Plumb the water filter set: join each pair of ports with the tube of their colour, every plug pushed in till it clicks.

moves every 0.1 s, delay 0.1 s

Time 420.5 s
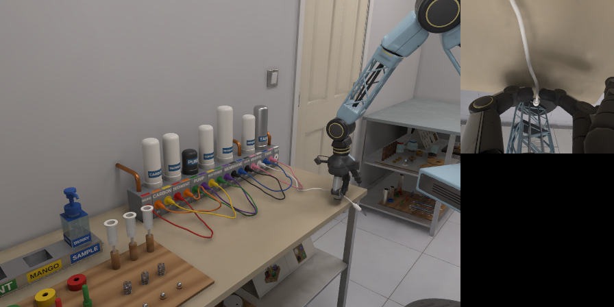C519 R607646562512599502556491582007t500482658i530624657m500512660r470625657e643480516

Rt500505500m500495500
Rt500505500m500495500
Rt500505499m500494499
Rt500501499m500498499
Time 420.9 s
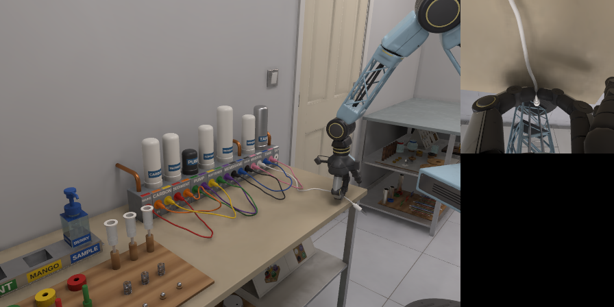C519 R607646562512599502556491582000t500485659i530624657m500509661r470625657e643480516

Rt500504497i500498502m500493496r500498502
R500498501t500509495i500494505m500487492r500495504
R501487502500498500500t500516490i500493506m500476483r500494505
R500474504500494500500t500523484i500492506m500467472r500492506
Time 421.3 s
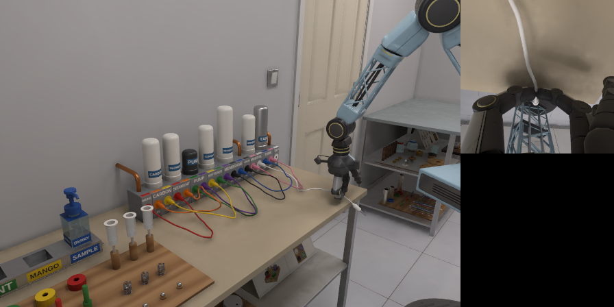C519 R607645562512599502556491582000t500486659i530621660m500507661r470621660e643480516

R499469507500486500500t500524482i500492506m500465469r500492506
R497473510501478499500i500492506m500465469r500492506e518487497
R495485513503470499500i500492505m500464469r500492505
R493495513504465500500i500492505r500492505
